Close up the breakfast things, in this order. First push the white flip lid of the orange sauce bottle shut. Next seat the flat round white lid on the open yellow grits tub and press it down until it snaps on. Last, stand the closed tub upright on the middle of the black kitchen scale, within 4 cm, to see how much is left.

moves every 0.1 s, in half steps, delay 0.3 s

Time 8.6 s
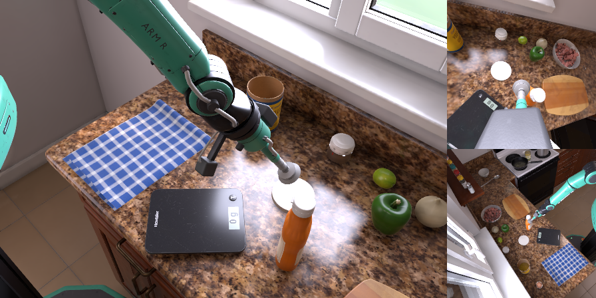C548 R534635362557581511565463434040e447517344

R484520546491474473500
R483520548491474473500
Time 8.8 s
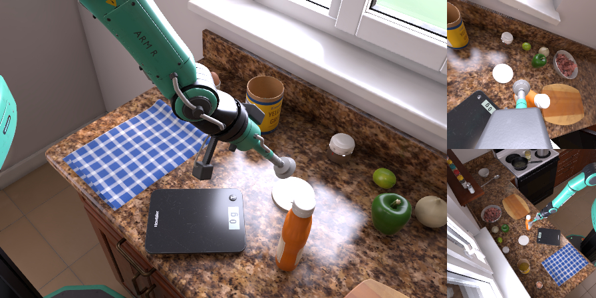C548 R533637368564575516568453444040e447520347

R482522551491474473500
R483524553491474473500
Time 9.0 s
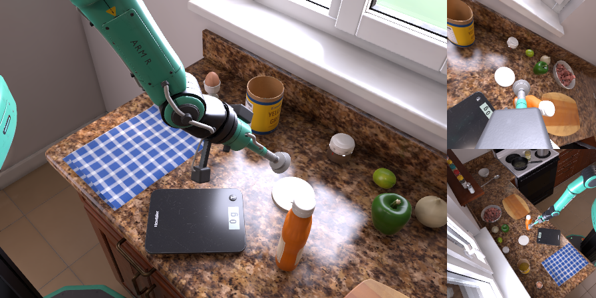C548 R531640373569569520569445453040e448522350

R484524554493474473500
R483524557493474473500
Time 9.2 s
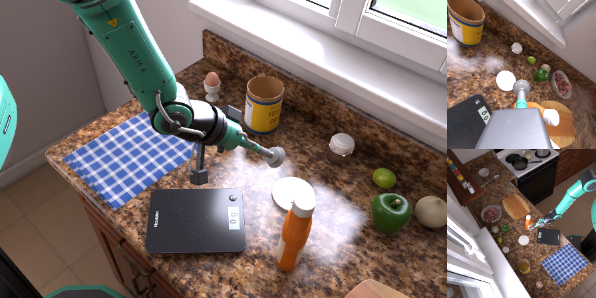C548 R530642379574563524567436462040e449526353

R481526558492476471500
R478528561492476471500
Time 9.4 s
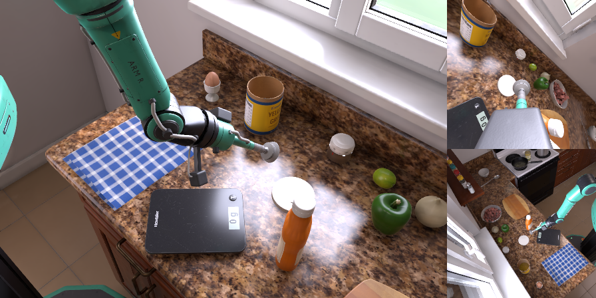C548 R528645385577557529564429471040e451531356

R477530566492476471500
R478528568492476471500
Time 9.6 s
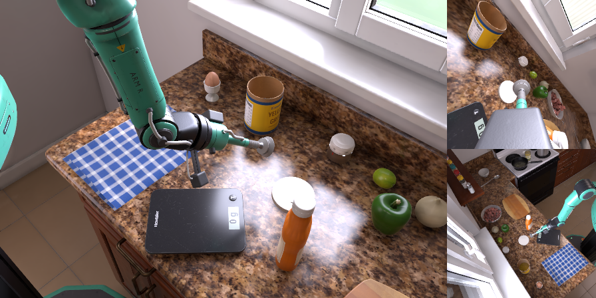C548 R527647390579552533560423477040e452534358

R476530568492476471500
R475532571494476470500
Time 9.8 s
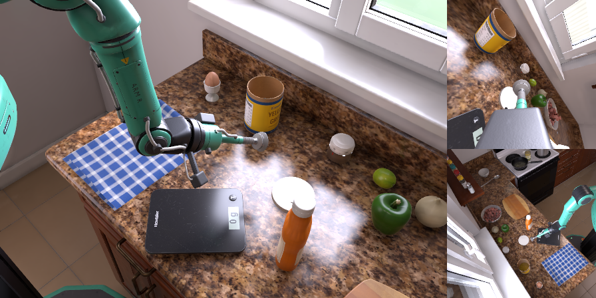C548 R525651397581544539553417485040e453541362

R475534575494478470500
R474534578494478470500
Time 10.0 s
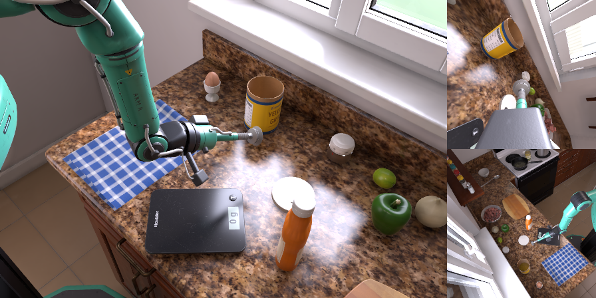C548 R523654405582537544545411492040e453549366

R474532578496480469500
R472532574497480471500
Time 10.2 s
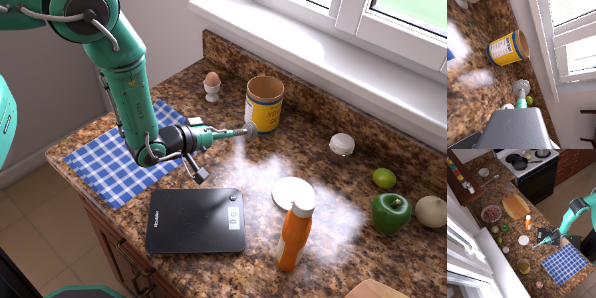C548 R520659416581528552533406499040e453562372

R477524559497484477500
R484516539498490484500
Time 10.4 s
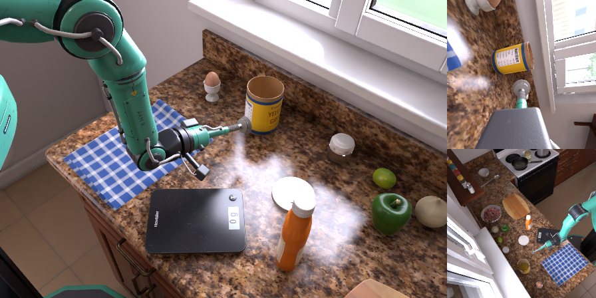C548 R518662422580522556525403503040e452566374

R491508519
R496502506500498496500
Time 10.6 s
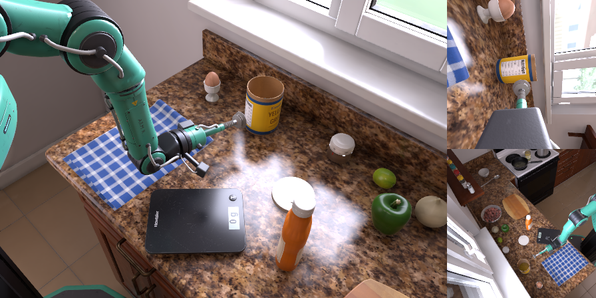C548 R516665430578515561514401506040e450576378

hold
R499498498
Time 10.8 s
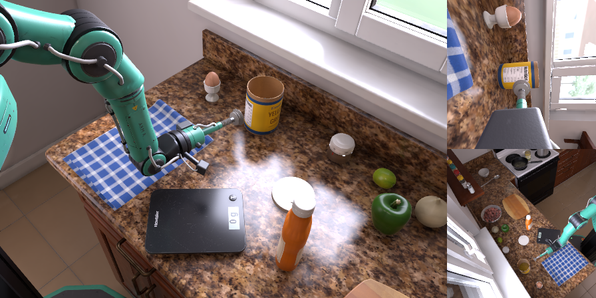C548 R514667434577511563509401507040e448581379

hold
hold
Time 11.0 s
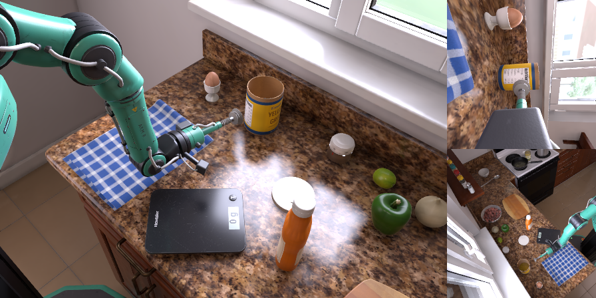C548 R514667435577510563508401507040e448583379

R512502508502500499460
R526504520
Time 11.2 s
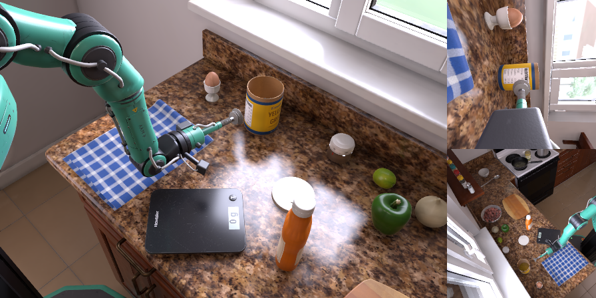C548 R515667435577510563508401507040e448583379

R534504525503500497500
R534504525503500497500
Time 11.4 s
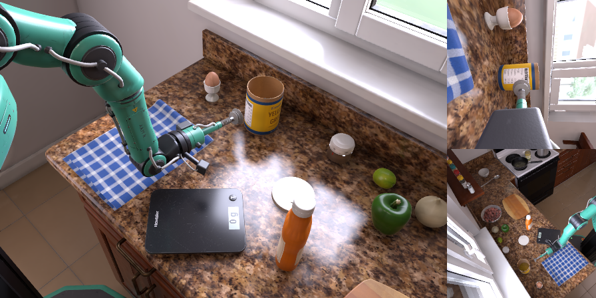C548 R515667435577510563508401507040e448583379

R526504520
R516498513
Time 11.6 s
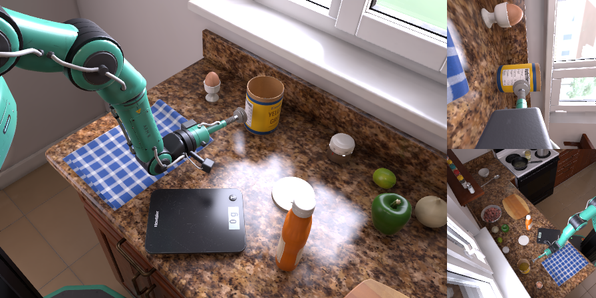C548 R518668438577509563507400506000e448585379

R507498506
R501496502
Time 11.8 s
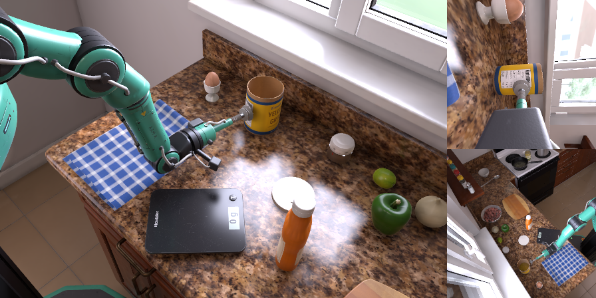C548 R522669441577507564506400504000e448589379

R495492498500500500500
R497484497501500497500
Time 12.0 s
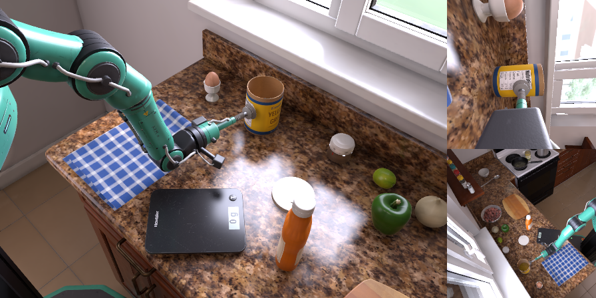C548 R524668442577507564505400504000e448590379

R502484499
R503488501
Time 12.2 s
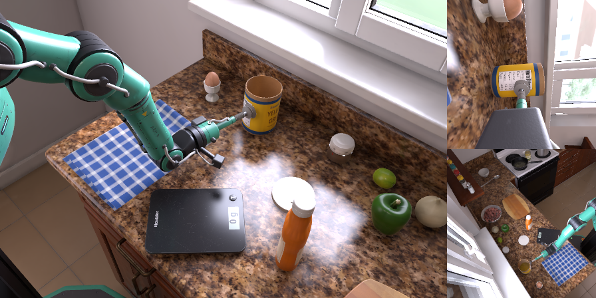C548 R523668441577507564506400504000e448590379

R501492502502502499500
R500494500
